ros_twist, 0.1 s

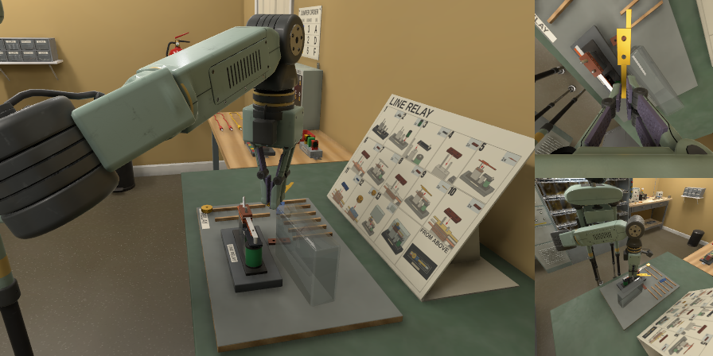R 674 85 1003, 0 1 -100, 95 -31 0, 7. Base. Camera 696 -510 1266, -5 93 -37, 100 5 1

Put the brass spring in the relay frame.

twist: {linear: {x: -0.074, y: -0.020, z: -0.004}, angular: {x: -0.03, y: -0.06, z: 1.28}}
gripper: {position: 0.000}
cmd_vel: {linear: {x: 0.000, y: 0.000}, angular: {z: 0.00}}
